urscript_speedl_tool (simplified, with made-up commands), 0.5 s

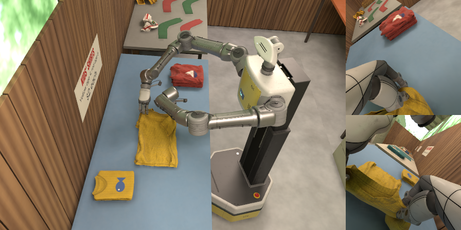R -111 1476 1348, -4 97 -26, -12 -26 -96, 0, tips 18 45 135, 27 55 136, 7 55 136, -12 51 131. L 59 1478 1336, 2 96 -26, 3 -26 -96, 0, tips 19 -52 131, 26 -65 137, 5 -58 136, -11 -53 132. Base. Camera 1590, 3 74 67, 100 -4 0

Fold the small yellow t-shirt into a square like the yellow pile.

right: speedl(in_tool([-0.009, -0.138, 0.051, -0.10, 0.00, 0.00]), a=5)
right: rq_move(255)
right: set_thumb([0.000, 0.000, 0.000])
right: set_index([0.000, 0.000, 0.000])
right: set_middle([0.000, 0.000, 0.000])
right: set_ring([0.000, 0.000, 0.000])
left: speedl(in_tool([0.011, -0.137, 0.050, -0.09, -0.01, 0.00]), a=5)
left: rq_move(255)
left: set_thumb([0.000, 0.000, 0.000])
left: set_index([0.000, 0.000, 0.000])
left: set_middle([0.000, 0.000, 0.000])
left: set_ring([0.000, 0.000, 0.000])
set_base([0.000, 0.000, 0.000])
